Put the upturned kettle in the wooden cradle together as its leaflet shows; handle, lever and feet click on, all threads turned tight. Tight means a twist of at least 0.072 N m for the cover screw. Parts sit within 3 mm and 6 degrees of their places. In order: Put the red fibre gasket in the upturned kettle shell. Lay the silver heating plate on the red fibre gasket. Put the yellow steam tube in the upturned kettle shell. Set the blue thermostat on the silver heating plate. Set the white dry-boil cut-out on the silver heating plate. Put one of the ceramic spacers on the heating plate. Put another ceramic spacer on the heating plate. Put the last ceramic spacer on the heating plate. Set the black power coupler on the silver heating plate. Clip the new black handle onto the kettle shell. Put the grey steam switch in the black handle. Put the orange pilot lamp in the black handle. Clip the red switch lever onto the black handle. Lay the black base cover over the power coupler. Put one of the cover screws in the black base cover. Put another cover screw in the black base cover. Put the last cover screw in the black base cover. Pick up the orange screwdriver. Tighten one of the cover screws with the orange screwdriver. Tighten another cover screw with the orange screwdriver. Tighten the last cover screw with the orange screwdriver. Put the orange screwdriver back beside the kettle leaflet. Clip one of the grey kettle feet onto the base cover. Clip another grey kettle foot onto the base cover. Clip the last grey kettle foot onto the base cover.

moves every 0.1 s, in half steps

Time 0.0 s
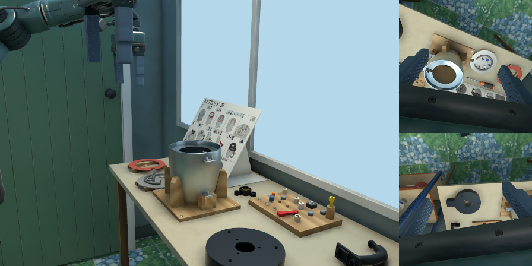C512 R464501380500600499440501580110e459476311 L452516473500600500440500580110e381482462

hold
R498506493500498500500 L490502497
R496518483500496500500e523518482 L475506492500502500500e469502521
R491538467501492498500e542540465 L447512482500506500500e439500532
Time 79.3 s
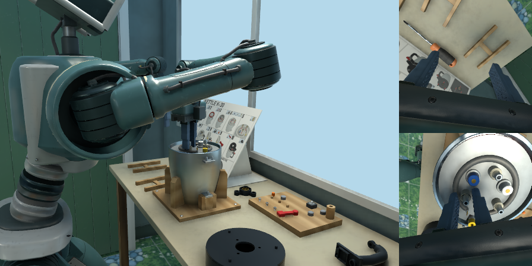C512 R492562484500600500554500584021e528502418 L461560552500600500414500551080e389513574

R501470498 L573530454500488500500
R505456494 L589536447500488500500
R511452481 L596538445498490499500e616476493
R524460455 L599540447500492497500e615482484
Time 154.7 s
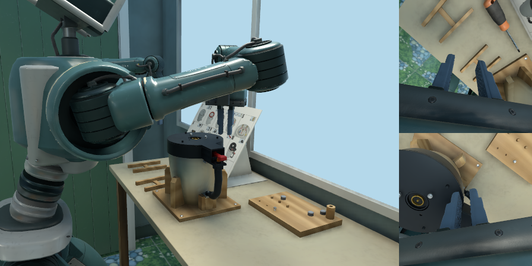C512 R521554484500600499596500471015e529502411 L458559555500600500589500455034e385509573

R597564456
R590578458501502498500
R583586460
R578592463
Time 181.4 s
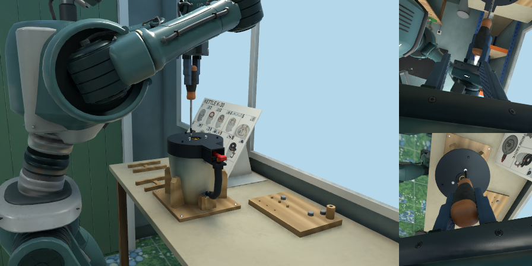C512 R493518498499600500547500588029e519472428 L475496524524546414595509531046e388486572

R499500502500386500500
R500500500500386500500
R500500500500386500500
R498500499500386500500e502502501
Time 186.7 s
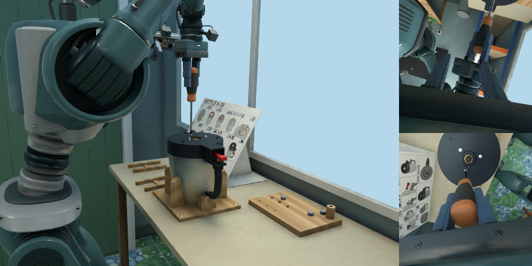C512 R493519498500600500438500421029e498447425 L474496524524546414595509531046e388486572

R500508500500594500500
R500508500500594500500
R499506502500584500500
R499506502500548500500
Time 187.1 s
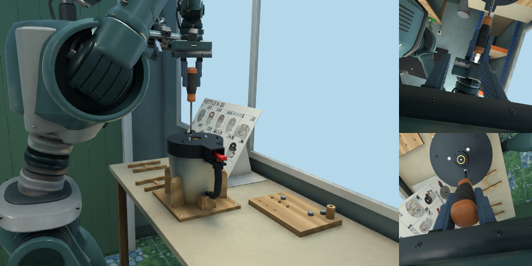C512 R493519498500600500403500476029e491442426 L474496524524546414595509531046e388486572

hold
R500506500
hold
R500504500
R500496500
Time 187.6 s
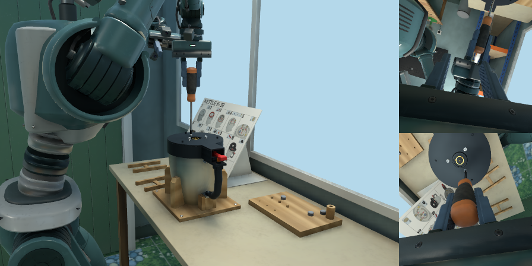C512 R493519498500600500402500483029e490442426 L474496524524546414595509531046e388486572

R500490500500486503500
R500490500499444502500
R501496498500406500500
R500500500500390500500
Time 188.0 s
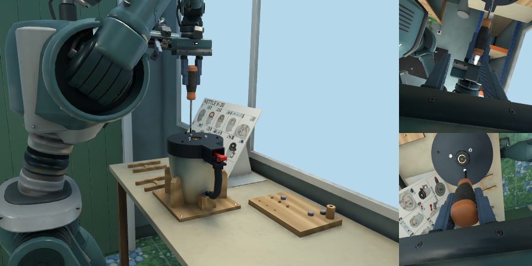C512 R493518498500600499415499447029e495444425 L474496524524546414595509531046e388486572

R500500500502388501500
R500500500502386501500
R500500500501386498500
R500500500501388498500e528526500
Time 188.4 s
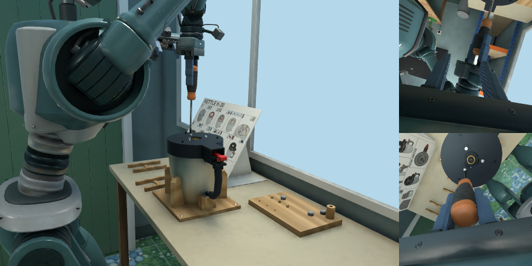C512 R493518498500600500483500401029e504451424 L475496524524546414595509531046e388486572

R500500500500388500500
R500500500500386500500
R500500500500386500500
R500500500502386501500
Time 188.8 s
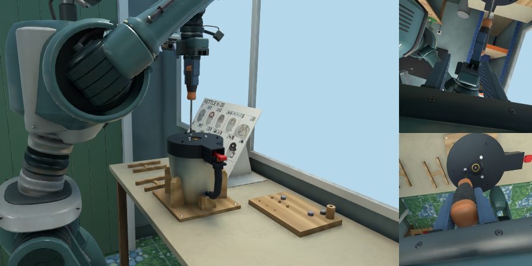C512 R493518498500600499563500422029e510458425 L475496524524546414595509531046e388486572

R500500500502386501500e522528502
R500502500500386500500
R500500500501386498500
R500500500500386500500
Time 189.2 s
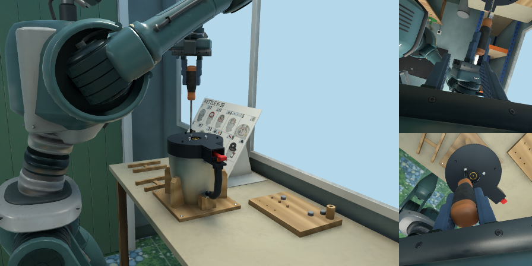C512 R493518498500600500600500496029e515464426 L474496524524546414595509531046e388486572

R500500500500386500500
R499500502502386501500e513526506
R499500502502386501500
R500500500500386500500
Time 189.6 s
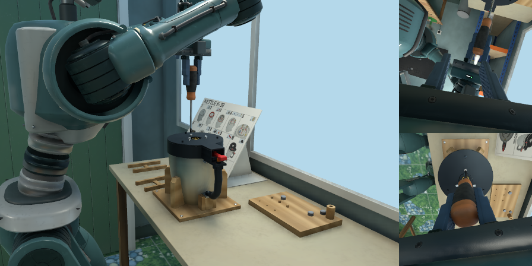C512 R493518498499600500569500572029e518470427 L475496524524546414595509531046e388486572

R500500500500386500500
R500500500500386500500
R500500500500388500500e505518507
R500500500500386500500
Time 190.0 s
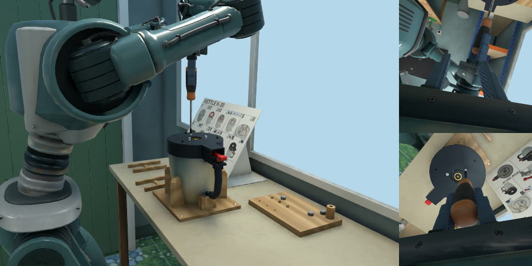C512 R493518498499600500492500600029e520476429 L475496524524546414595509531046e388486572

R498500499500386500500
R497500500500386500500e500502500
R500500500500386500500e498496499
R500498500500386500500
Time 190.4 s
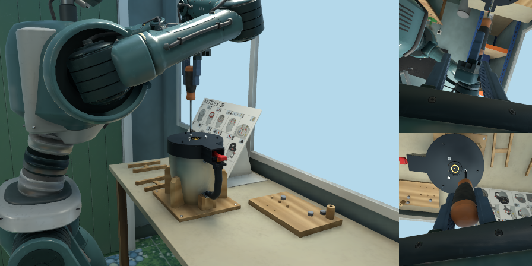C512 R493518498500600499420500560029e520478429 L475496524524546414595509531046e388486572

R500500500500386500500
R500500500502386501500
R500500500500400500500e503510503
R500500500500442500500
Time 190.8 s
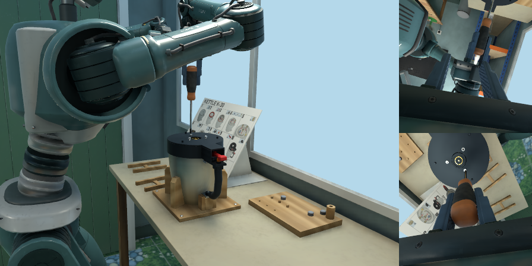C512 R493518498499600500402499483029e521482431 L475496524524546414595509531046e388486572

hold
hold
hold
hold
R502504501
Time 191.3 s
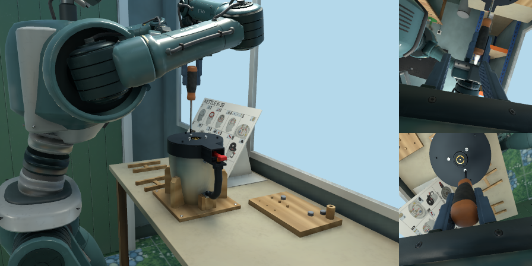C512 R493518498499600500403499475029e521482431 L475496524524546414595509531046e388486572

R502510501
R502514501
R502514501500512500500
R502512501500546500500
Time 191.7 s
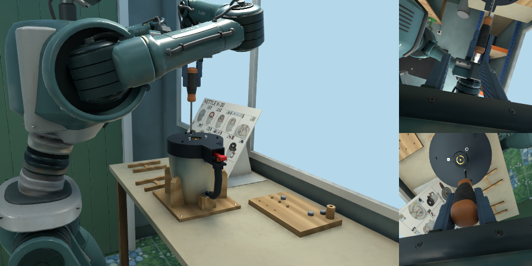C512 R493519498499600500402499478029e522482431 L474496524524546414595508531046e388486572

R502510501500576500500
R502508501500590500500
R500506500498594499500
R500506500498594499500
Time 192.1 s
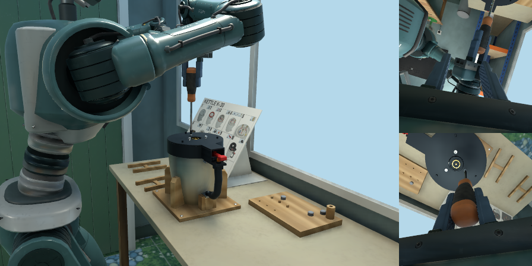C512 R494519498499600500408500538029e521480430 L474496524524546414595509531046e388486572

R500506500500594500500
R501506498500594500500
R500506500500594500500
R500506500498594499500
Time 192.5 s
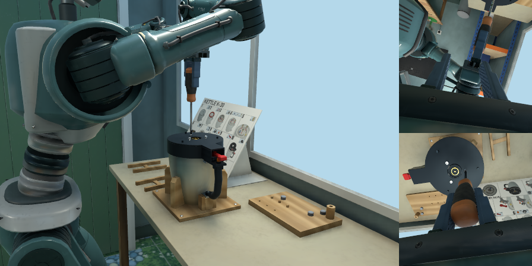C512 R494519498499600500453500588029e520477429 L474496524524546414595509531046e388486572

R500506500498596499500
R502506501498596499500
R502506501500594500500
R500506500500594500500
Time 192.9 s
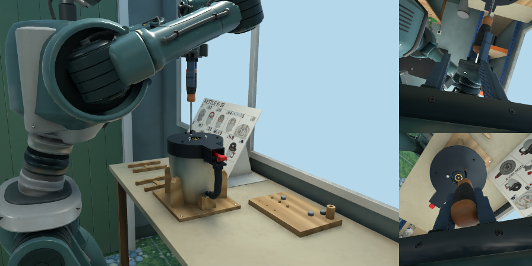C512 R494519498499600500521501598029e519473428 L474496524524546414595508531046e388486572

R500506500498594499500
R500506500498594499500
R500506500498594499500
R501506498500594500500
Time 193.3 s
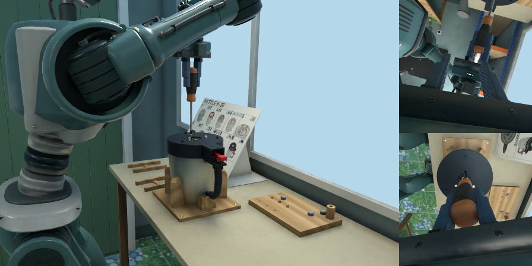C512 R494519498499600500578501562029e517469427 L474496524524546414595509531046e388486572

R501506498500594500500
R500508500498594499500
R500508500498594499500
R500506500498594499500
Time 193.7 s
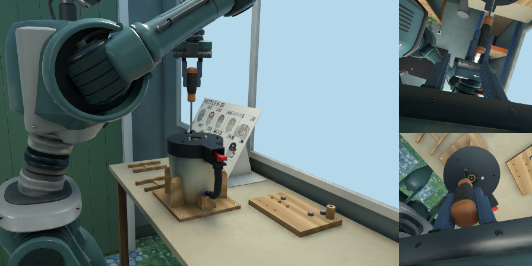C512 R494519498499600500600501498029e515464426 L474496524524546414595508531046e388486572

R502506501498594499500
R502506501498594499500
R501508498498594499500
R501506498498594499500
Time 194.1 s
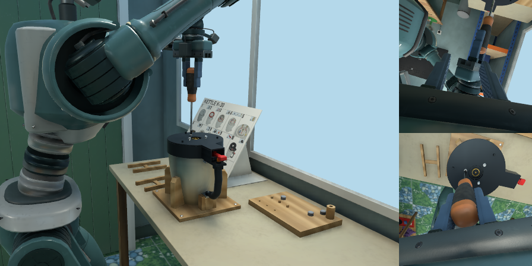C512 R494519498499600500576500435029e512460425 L474496524524546414595509531046e388486572

R500506500498594499500
R500506500498594499500
R500508500498594499500
R500508500498594499500
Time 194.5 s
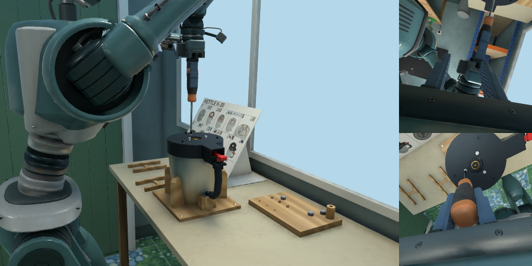C512 R494519498499600500517500401029e508455424 L474496524524546414595509531046e388486572

R500508500498596499500
R500506500498596499500
R501508498500594500500
R501508498500594500500
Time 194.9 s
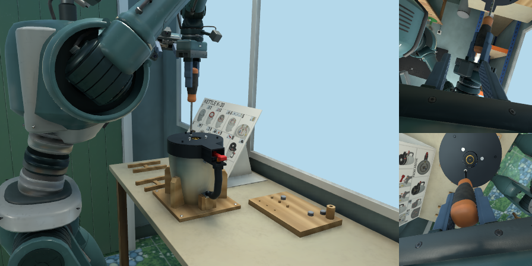C512 R494519498499600500449500414029e502449424 L474496524524546414595509531046e388486572

R500508500498594499500
R500508500497594500500
R500506500497594500500
R500506500498576499500
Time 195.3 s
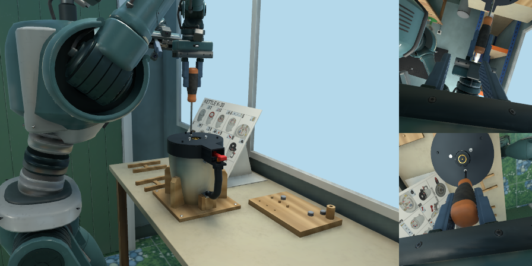C512 R494519498499600500406499466029e495444425 L474496524524546414595509531046e388486572

R500506500498540499500
hold
R500506500500502500500
hold
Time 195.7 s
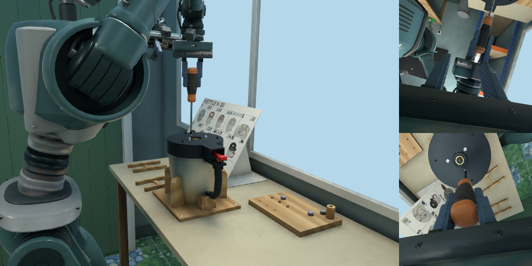C512 R494519498499600500402499483029e493443425 L474496524524546414595509531046e388486572

R500506500
R500502500
R500496500
R498490499500478497500
R498492499500434497500
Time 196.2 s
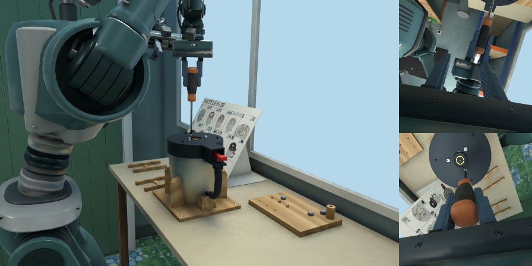C512 R494519498500600500403500477029e493443425 L475496524524546414595509531046e388486572

R498498499500400500500
R500500500499388502500
R500500500500388500500
R500500500500386500500
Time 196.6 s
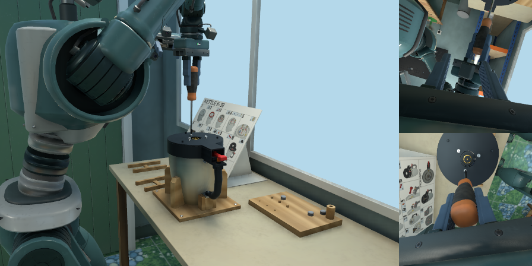C512 R494518498500600500448500415029e502449424 L475496524524546414595509531046e388486572

R500500500500386500500
R502500501500386500500
R500500500500388500500e524528502
R500500500500386500500
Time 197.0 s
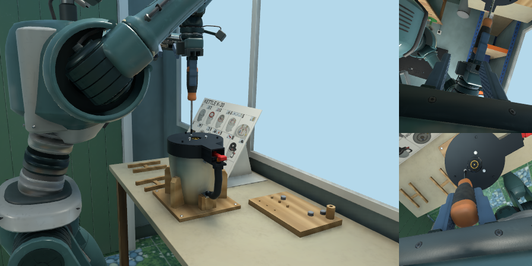C512 R494518498500600499529499404029e509456424 L475496524524546414595509531046e388486572

R499500502500386500500
R499500502500386500500
R500500500500386500500
R498500499500386500500e517526504
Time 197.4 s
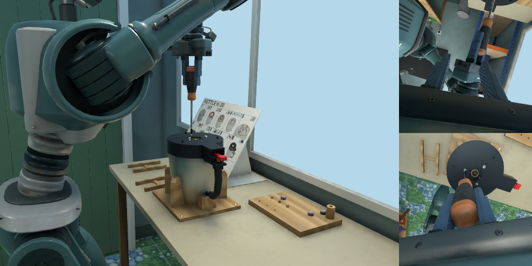C512 R494518498501600500591499459029e514463425 L475496524524546414595509531046e388486572

R500500500500386500500
R500500500500386500500
R500500500499386502500
R500500500499386502500e511524509
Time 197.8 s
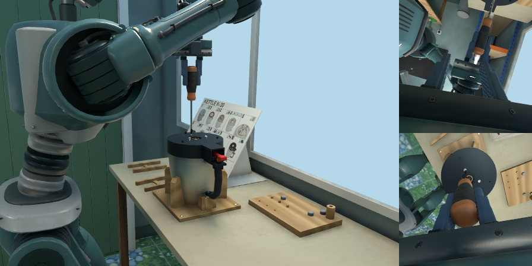C512 R493518498500600500591500541029e517469427 L475496524524546414595509531046e388486572

R499500502500386500500
R499500502500386500500
R500500500500386500500
R500500500500386500500
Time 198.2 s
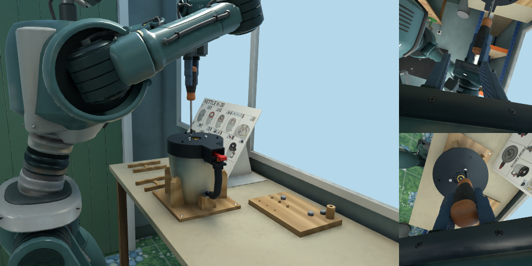C512 R493518498500600500529500596029e520475428 L475496524524546414595509531046e388486572

R500500500500386500500
R498500499500386500500e504516508
R500500500500386500500e499498502
R500500500500386500500e497494500
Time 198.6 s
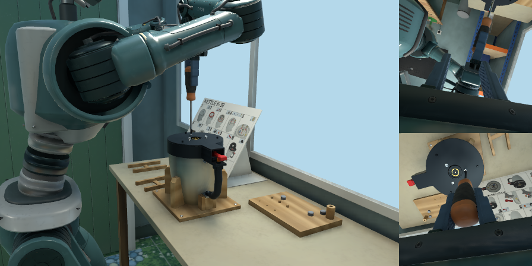C512 R493518498500600500447500585029e521478429 L475496524524546414595509531046e388486572

R500498500500386500500
R500500500500386500500e500504503
R500500500500388500500e498494499
R500498500500386500500
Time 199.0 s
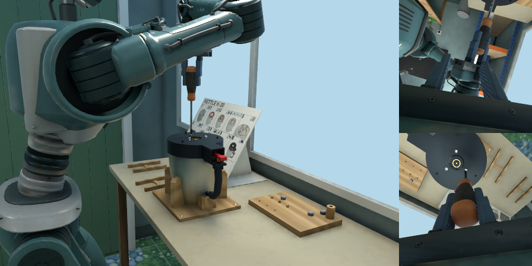C512 R493518498500600500401500517029e521478429 L475496524524546414595509531046e388486572

R498500499500408500500
R500502500500450500500
hold
hold
